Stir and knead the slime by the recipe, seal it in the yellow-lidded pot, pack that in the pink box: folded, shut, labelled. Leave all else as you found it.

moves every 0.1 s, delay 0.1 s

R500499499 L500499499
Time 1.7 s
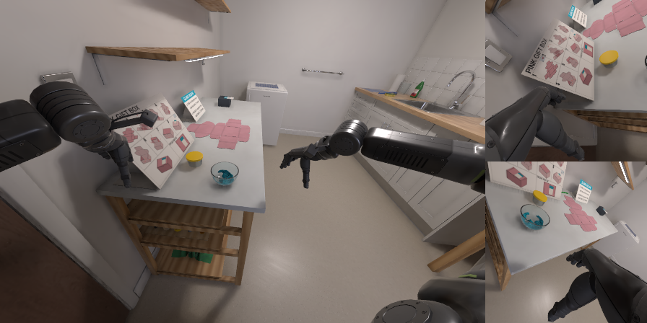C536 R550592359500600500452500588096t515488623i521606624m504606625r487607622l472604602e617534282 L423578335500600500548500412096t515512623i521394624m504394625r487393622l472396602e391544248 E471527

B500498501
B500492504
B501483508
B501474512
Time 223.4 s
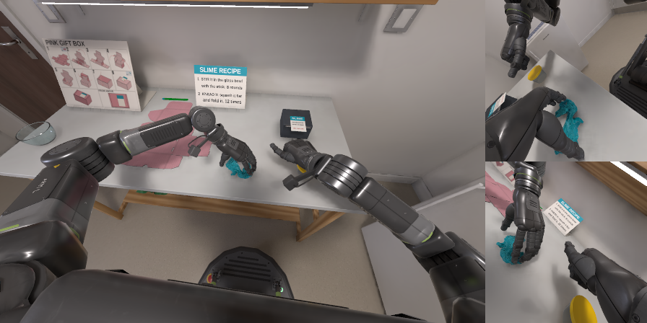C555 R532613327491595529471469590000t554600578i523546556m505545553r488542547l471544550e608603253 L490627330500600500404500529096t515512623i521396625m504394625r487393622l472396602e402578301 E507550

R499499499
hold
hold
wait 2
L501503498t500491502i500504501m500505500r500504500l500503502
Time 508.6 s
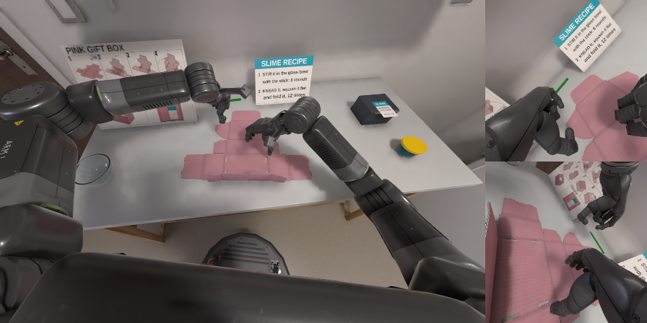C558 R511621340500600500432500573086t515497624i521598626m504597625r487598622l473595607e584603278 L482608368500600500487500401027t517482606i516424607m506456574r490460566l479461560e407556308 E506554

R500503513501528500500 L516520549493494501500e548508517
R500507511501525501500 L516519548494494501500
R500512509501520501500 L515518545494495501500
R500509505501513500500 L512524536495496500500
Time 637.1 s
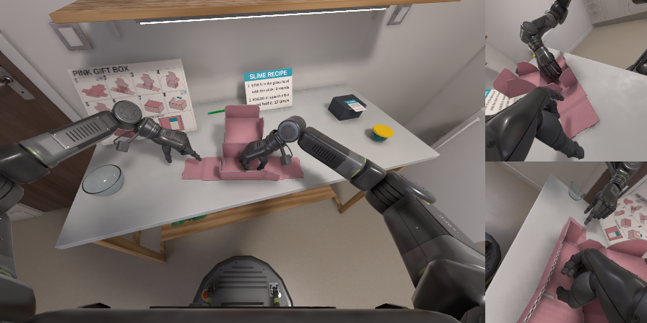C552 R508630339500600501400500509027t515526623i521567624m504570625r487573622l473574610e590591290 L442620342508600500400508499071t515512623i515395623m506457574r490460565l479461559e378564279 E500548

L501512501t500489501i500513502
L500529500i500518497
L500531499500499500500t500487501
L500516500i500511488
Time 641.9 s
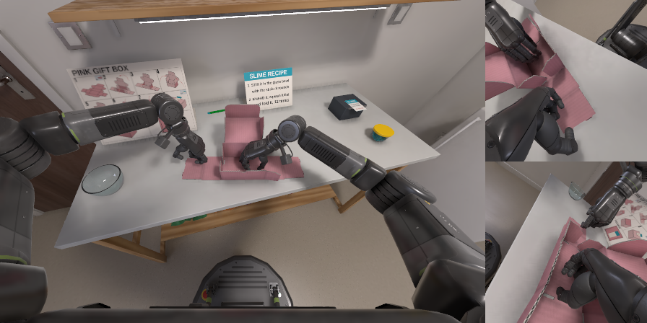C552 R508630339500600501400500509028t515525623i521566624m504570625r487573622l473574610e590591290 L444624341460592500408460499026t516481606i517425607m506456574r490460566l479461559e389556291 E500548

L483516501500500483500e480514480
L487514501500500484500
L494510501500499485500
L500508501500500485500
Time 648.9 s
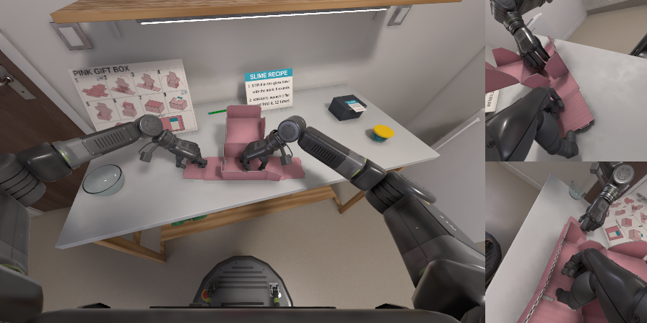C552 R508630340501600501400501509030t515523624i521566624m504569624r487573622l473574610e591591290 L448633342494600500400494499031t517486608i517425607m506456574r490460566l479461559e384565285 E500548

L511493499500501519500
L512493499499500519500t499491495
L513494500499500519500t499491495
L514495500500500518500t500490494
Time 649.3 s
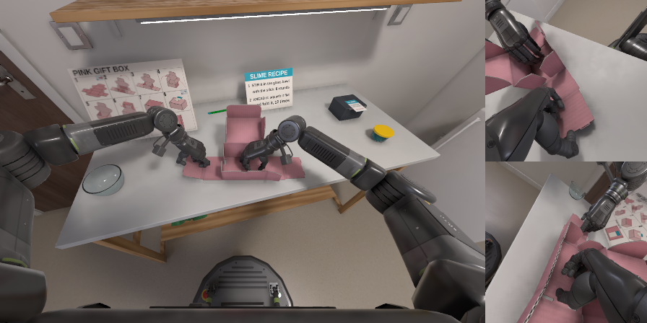C552 R508630340501600501400501509030t515523624i521566624m504569624r487573622l473574610e591591291 L448630342464593499407464499030t517486609i517425607m506456574r490460566l479461559e392557293 E500548

L514496499500500517500
L513497499500501511500t499490493
Lt499490492
hold
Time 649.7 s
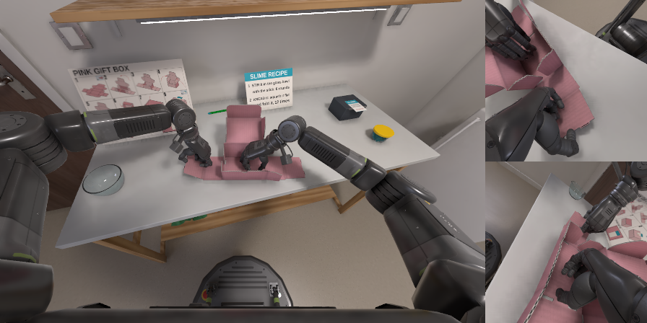C552 R508630340501600501400501510030t515523624i521566624m504569624r487573622l473574610e590591291 L449628342447585500415447499029t518484608i517425607m506456574r490460566l479461559e398554298 E500548

hold
Lt499491491
Lt498492491
hold
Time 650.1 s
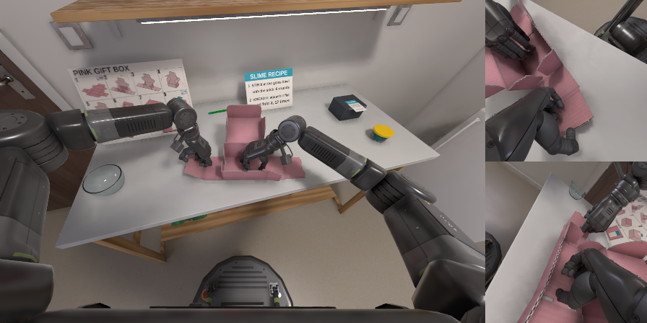C552 R508630340501600501400501510030t515522624i521566624m504569624r487573622l473574610e591591291 L450628342448585500415448499021t518476604i517425607m506456574r490460566l479461559e399554298 E500548

Lt498506503
L500499500500500505500t499508505
L502497500500500511500t500509505e519490511
L506495501500500516500
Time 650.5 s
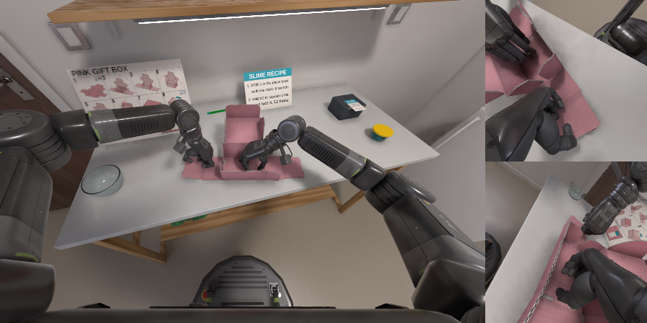C552 R508630339501600501400501509030t515523624i521567624m504570625r487573622l473574610e590591291 L451628341443582500418443500023t516478605i517425607m506456574r490460566l479461559e402553300 E500548

L507495502500499517500t500502501
L507497501500499517500
L507497501500500515500
L507498500499501514500
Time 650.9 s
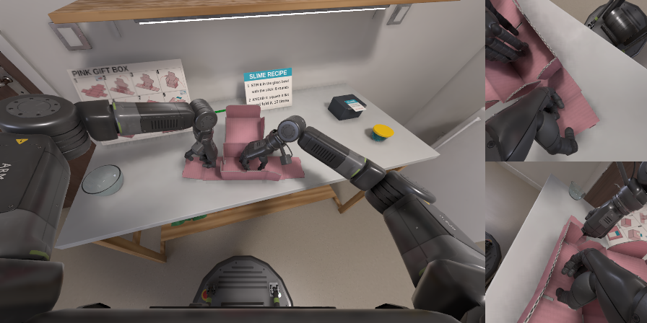C552 R508630339501600501400501509030t515523624i521567624m504570625r487573622l473574610e590591291 L453626342426567499433426499026t516481606i517425607m506456574r490460566l479461559e414550305 E500548

L506498501500500513500
L504499500500500509500
hold
hold
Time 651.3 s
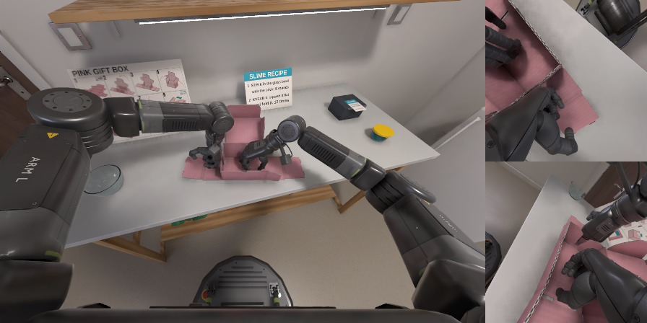C552 R507630339501600501400500509030t515523624i521567624m504570625r487573622l473574610e589591290 L454624342416555499445416499026t516481606i517425607m506456574r490460566l479461559e421550307 E500548

hold
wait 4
L499501500
hold
hold
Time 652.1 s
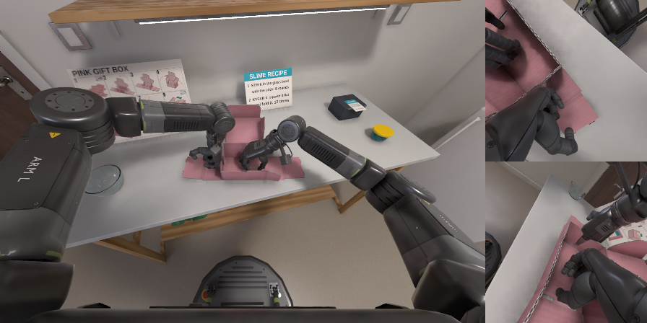C552 R508630339501600501400501509030t515523624i521567624m504570625r487573622l473574610e590591290 L454625341416555499445416499026t516481606i517425607m506456574r490460566l479461559e421550307 E500548

L499500501
hold
L497498501500500497500
L490494501500500486500
L483491501500500476500e448496481
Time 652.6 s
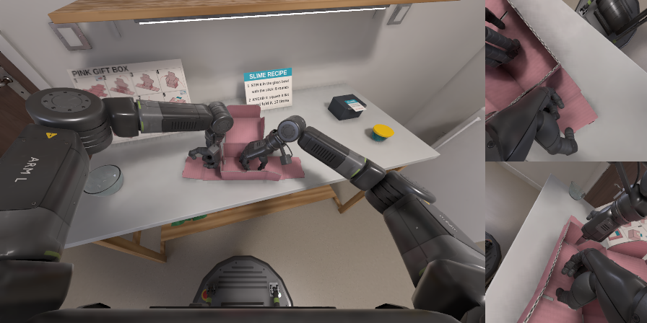C552 R507630339500600501400500509030t515523624i521567624m504570625r487573622l473574610e589591290 L453624342421561499439421500026t516481606i517425607m506456574r490460566l479461559e415549306 E500548

L478491501500499471500e441500474
L478495500500499471500e445506471
L478502500500500471500
L480509500500500471500
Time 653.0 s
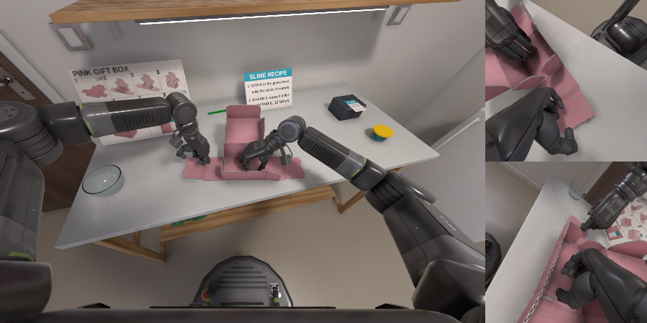C552 R508630340501600501400501509030t515523624i521566624m504570625r487573622l473574610e590591291 L446623342452588500412452499026t516481606i517425607m506456574r490460566l479461559e393552294 E500548

L481512501500500471500
L484514501500500471500
L490515501500500471500
L495515501500499475500
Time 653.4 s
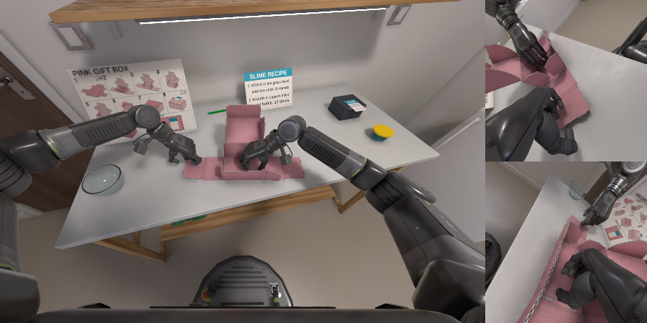C552 R508630340501600501400501509030t515523624i521566624m504570625r487573622l473574610e590591291 L441629342492600500400492499026t516481606i516425607m506456574r490460566l479461559e381563282 E500548

L498509501500499485500
hold
hold
hold
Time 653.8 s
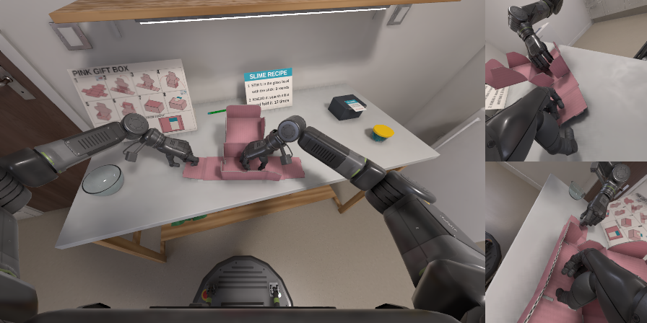C552 R508630340501600501400501509030t515523624i521566624m504570625r487573622l473574610e590591291 L441631342505600500400505498026t516481606i517425607m506456574r490460566l479461559e379567279 E500548

hold
hold
L502500501
hold
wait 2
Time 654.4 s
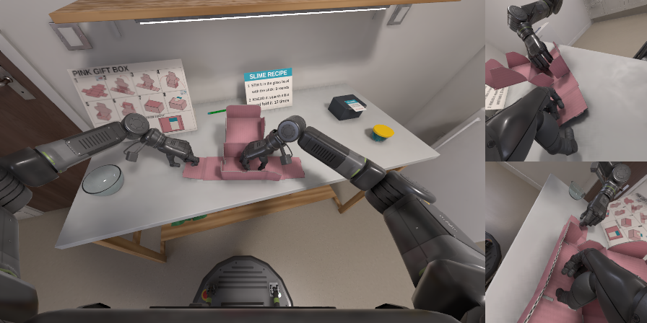C552 R508630340501600501400501509030t515523624i521566624m504570625r487573622l473574610e590591291 L441631342505600500400505498026t516481606i516425607m506456574r490460566l479461559e379567280 E500548

L502502500500501494500
L504504500500501488500e499509496
L504506500500500485500
L505505500500500486500
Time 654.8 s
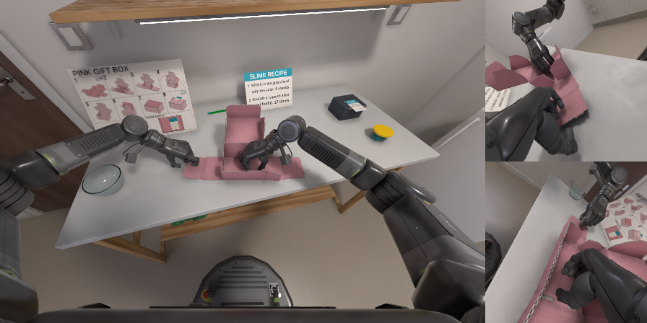C552 R508630340501600501400501509030t515523624i521566624m504570625r487573622l473574610e590591291 L443632342516599500401516499026t516481606i516425607m506456574r490460566l479461559e379570278 E500548

L508504500500500491500
L512502501
L514500501
L514500500
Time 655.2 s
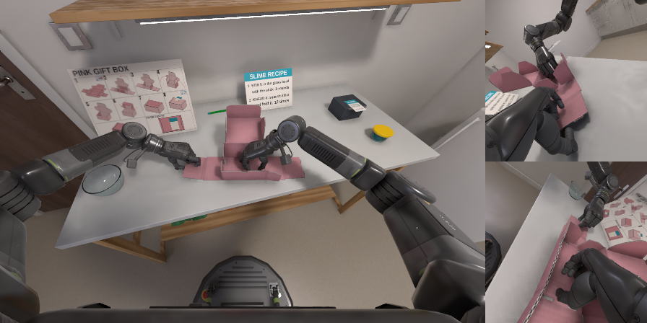C552 R508630340501600501400501509030t515523624i521566624m504570625r487573622l473574610e590591291 L446633342526596500404526499026t516481606i516425607m506456574r490460566l479461559e380573278 E500548

L512497501
L510493501
L510482501
L512472501e498485503
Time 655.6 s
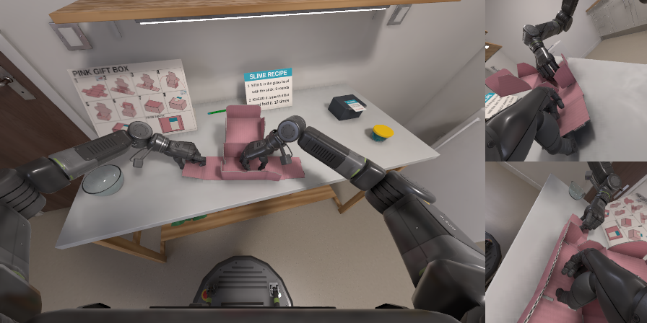C552 R508630340501600501400501509030t515523624i521566624m504570625r487573622l473574610e590591291 L451632342526596500404526499026t516482606i517425607m506456574r490460566l479461559e381573279 E500548

L515464501
L518464501
L513476501
hold
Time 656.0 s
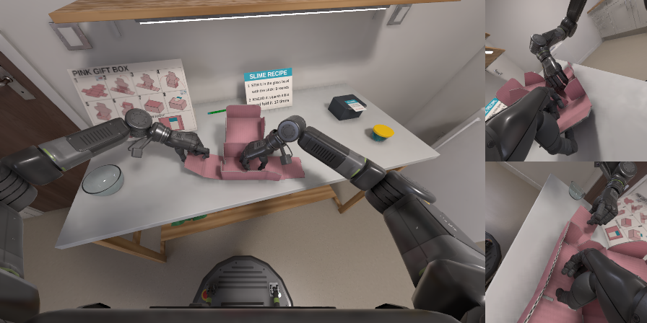C552 R508630340501600501400501509030t515523624i521566624m504570625r487573622l473574610e590591291 L458617341526596500404526499026t516482606i516425607m506456574r490460566l479461559e381566281 E500548

hold
hold
L514486501
L528473502500500499500
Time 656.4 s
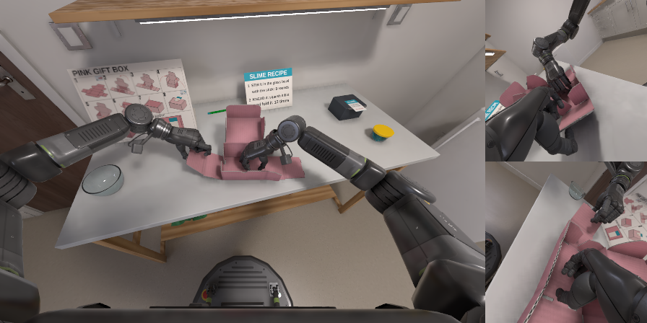C552 R508630340501600501400501509030t515523624i521566624m504570625r487573622l473574610e590591291 L460615341526596500404526499026t516482606i516425607m506456574r490460566l479461559e381565282 E500548

L537469502500500497500e511489514
L539476501499500495500e513493514
L541481501500500493500e514498514
L541486502500500492500
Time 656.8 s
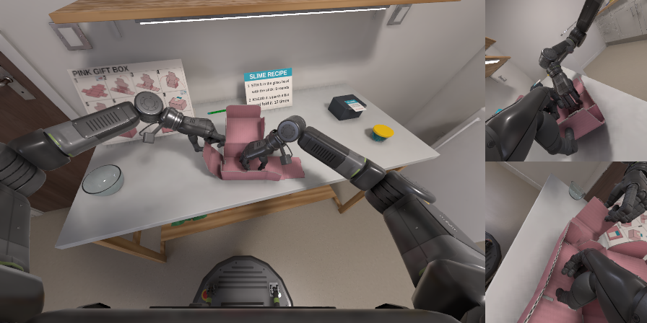C552 R508630340501600501400501509030t515523624i521566624m504570625r487573622l473574610e590591291 L476604342533595500405533499026t516482606i516425607m506456574r490460566l479461559e386563288 E500548

L537492501500500491500
L531496501500500490500
L519499501
L504500501
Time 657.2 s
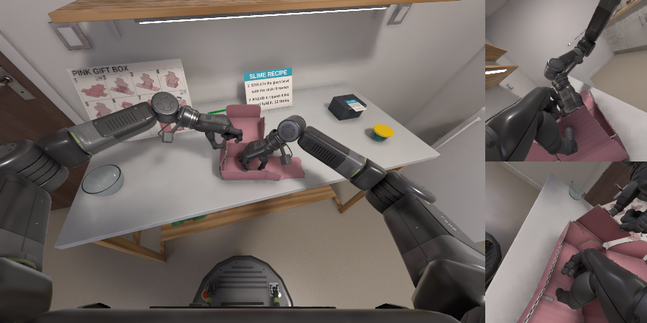C552 R508630339501600501400501509030t515523624i521566624m504570625r487573622l473574610e590591291 L488601342543590500410543499026t516482606i516425607m506456574r490460566l479461559e391567291 E500548

L483498501500499503500
L469498500500499507500e485487490
L475498501e489488493
L490499500
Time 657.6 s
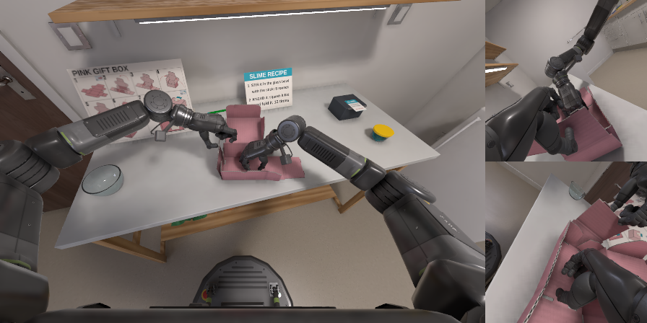C552 R508630340501600501400501509030t515523624i521566624m504570625r487573622l473574610e590591291 L480601342538593501407538498026t516482606i516425607m506456574r490460566l479461559e387563289 E500548

Lt500501500
L501500501
hold
hold
L482487497500501505500
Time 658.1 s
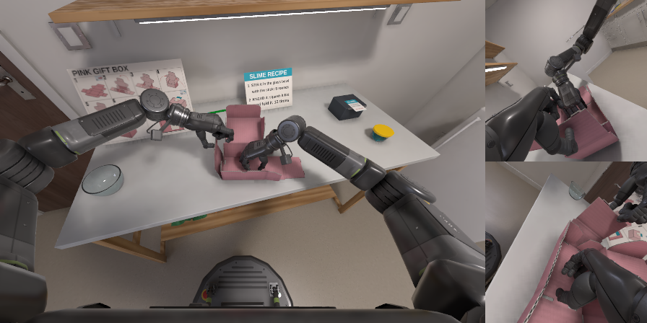C552 R508630339501600501400501509030t515523624i521566624m504570625r487573622l473574610e590591291 L479601342538593501407538499027t516482606i516425607m506456574r490460566l479461559e387563288 E500548

L462476493499501509500
L449479494500500507500t500499500
L446493496e477493475
L443504498e479498475
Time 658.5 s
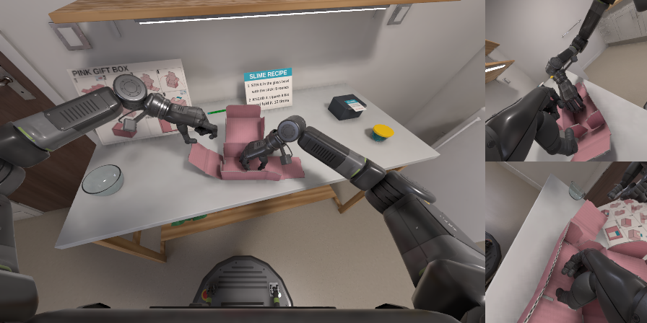C552 R508630340501600501400501509030t515523624i521566624m504570625r487573622l473574610e590591291 L464594340530595501405530499027t516482606i516425607m506456574r490460566l479461559e381558283 E500548

L443508499
L442509500499500499500
L447508500
L466505500
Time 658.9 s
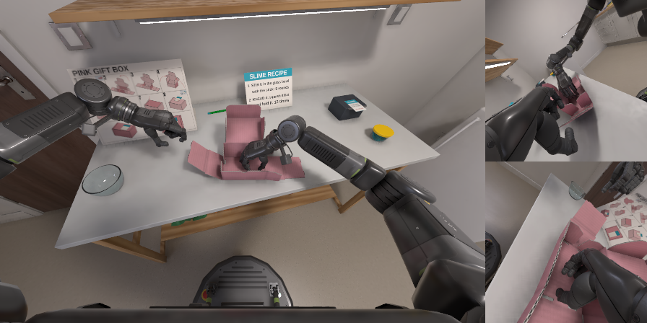C552 R508630340501600501400501509030t515523624i521566624m504570625r487573622l473574610e590591291 L437597339531595500405531499026t516482606i516425607m506456574r490460566l479461559e372559271 E500548

L488502501
hold
L502500501
hold
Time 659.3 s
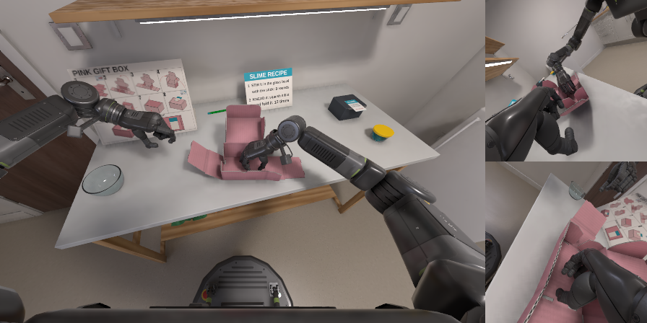C552 R508630340501600501400501509030t515523624i521566624m504570625r487573622l473574610e590591291 L434598339531595500405531499026t516482606i516425607m506456574r490460566l479461559e371559270 E500548

Lt501502504i499497506m500500505r500500501
Lt501509513i500487515m499497521r499501514l501501504
Lt501520517i502477516m498476542r498489539l501499526
Lt497526512i503475509m498445544r495456554l497476546
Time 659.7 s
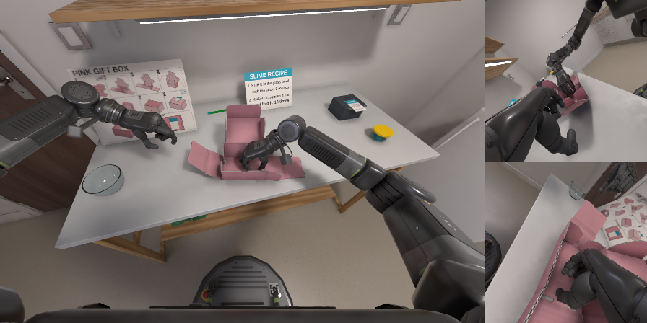C552 R508630340501600501400501509030t515523624i521566624m504570625r487573622l473574610e590591291 L434598338531595500405531499043t518490619i516411622m505453596r490461582l480463566e371559270 E500548

Lt499521505i505484503m499447530r498435541l491442541
Lt499512500m500461510r499450518l492441520
Lt500505499i502498500m500482500r501471500l497460498
Lr501489498l500483493
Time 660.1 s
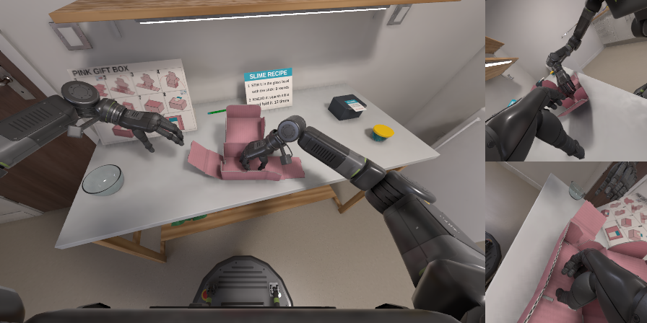C552 R508630340501600501400501509030t515523624i521566624m504570625r487573622l473574610e590591291 L434598338531595500405531499096t516511623i521394624m504397626r487400623l472404607e371559270 E500548

L499503501t499498500i500507501m500502499r500499499l501504502
L493517501t499491501i500513501m500510500r500509499l500510504
L488532501t500486501i500515501m500513500r500511500l500510504e499507497
L496540501500500500500t500485501i500512500m500513500r500511500l500506502e501510499
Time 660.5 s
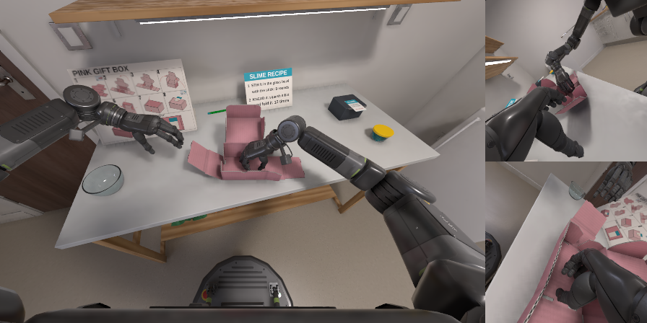C552 R508630340501600501400501510030t515523624i521566624m504570625r487573622l473574610e590591291 L431604338531595500405531499084t515504624i521406625m504404625r488404622l472410609e371561270 E500548

L509537501t500487500i500505500m500511500r500511500l500503500e504512503
L522526501t500494500i500505500m500505500r500504500e506510507
L528512501t500498500i500501500m500501500r500505500e506505508
L532498501t500493500i500505500m500501500e505501508
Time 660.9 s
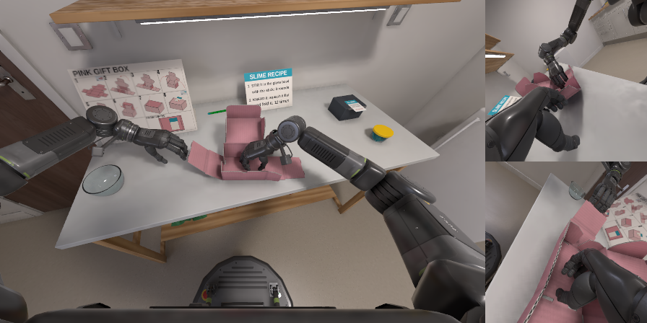C552 R508630340501600501400501510030t515523624i521566624m504570625r487573622l473574610e590591291 L438616339531595500405531499065t515493624i521414625m504413625r488412622l472413609e373565272 E500548

L532489501t500498500i500502500m500502500r500502500e505497508
L532485501t500494500i500503500r500501500
L531483502t500502500i500499500
L531484501
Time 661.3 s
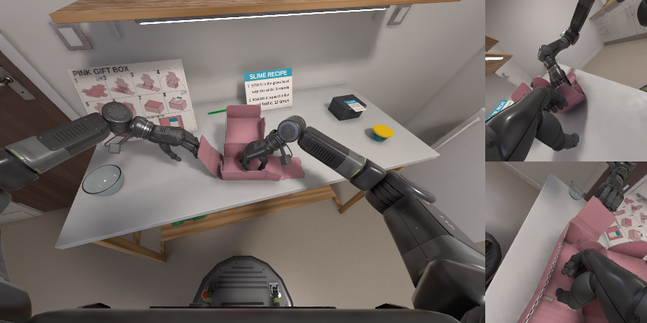C552 R508630340501600501400501509030t515523624i521566624m504570625r487573622l473574610e590591291 L449611339531595500405531499058t515489624i521416625m504415625r488414622l472413609e375564275 E500548

L531484501
L532486501
L532487502e510494513
L531492502e511494514
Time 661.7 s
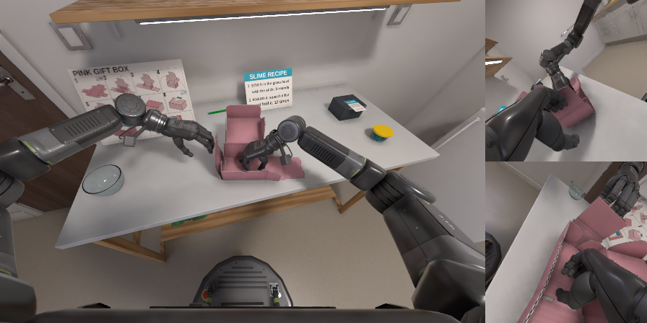C552 R508630340501600501400501509030t515523624i521566624m504570625r487573622l473574610e590591291 L464604339531595500405531499061t515491624i521415625m504415625r488414622l472413609e380562281 E500548

L530497502e512497514
L529504502e513501513
L527509502
L524515502
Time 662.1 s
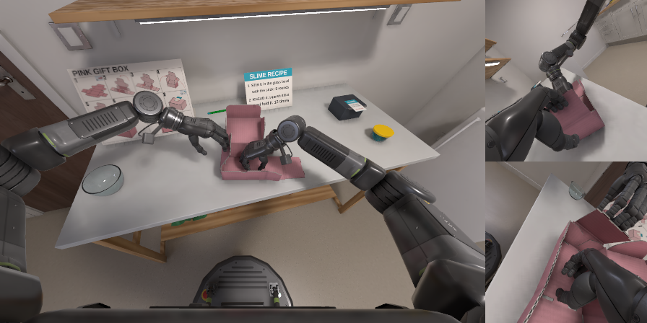C552 R508631340501600501400501509030t515523624i521566624m504570625r487573622l473574610e590591291 L475605340531595500405531499060t515491624i521417625m504415625r488414622l472413609e385562287 E500548

L521519503500500499500
L517522506500503497500
L513522509500505495500
L508515507
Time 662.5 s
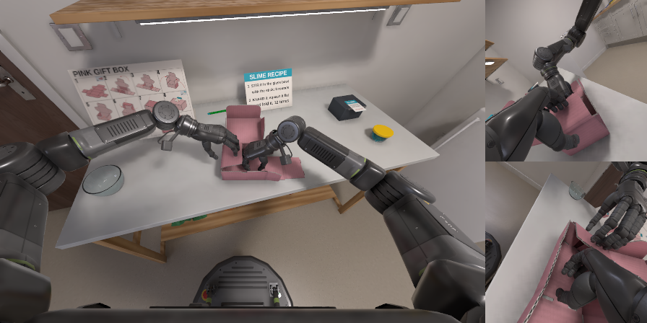C552 R508631340501600501400501510030t515523624i521566624m504570625r487573622l473574610e590591291 L483613341534594499406534503060t515491624i521415625m504416625r488414622l472413609e391569291 E500548

hold
L500502501
Lm499499501
hold
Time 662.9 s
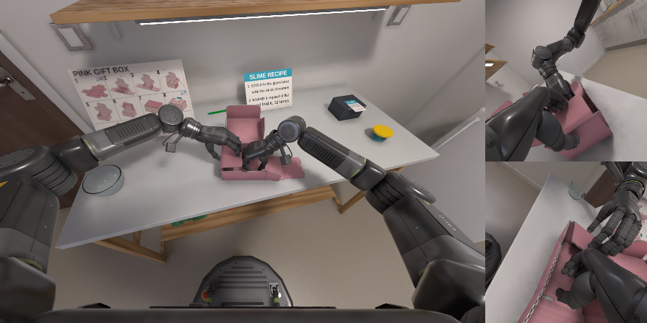C552 R508631340501600501400501510030t515523624i521567624m504570625r487573622l473574610e590591291 L484615342536593499407536504061t515492624i521415625m504416625r488414622l472413609e392570291 E500548

Li500501500m499500501r500501500l500502500
L500504501500500502500i500507500m500506501r500506500l500508500
L500508502500500504500i500512500m500511500r500512500l500506500
L500511503500500506500t500489500i500504500m500502500r500505500l500503500
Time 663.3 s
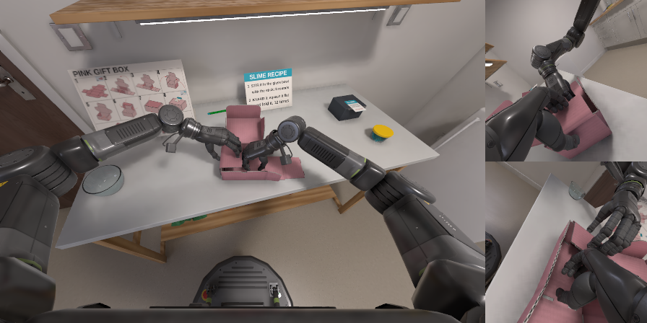C552 R508631340501600501400501510030t515523624i521567624m504570625r487573622l473574610e590591291 L484616342534594499406534504058t515493624i521421625m504419626r488420622l472419609e393570292 E500548

L501511503500500506500t501474497i500507499m500503499e505494506
L501510502500500505500t502464493i500510498m500504498
L500513502500500504500t501473496i500510499m500505499
L502514502t500483498i500507499m500503499
